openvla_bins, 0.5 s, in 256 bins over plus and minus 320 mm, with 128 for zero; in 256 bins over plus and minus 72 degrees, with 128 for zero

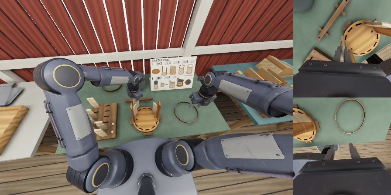R 290 53 587, 0 58 82, 99 -11 7, 45. L -81 16 721, 0 57 82, 71 57 -40, 9. Base. Camera 771, 0 -57 -82

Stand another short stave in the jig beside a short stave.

128 128 128 128 128 128 104 131 129 129 128 134 137 1 128 128 128
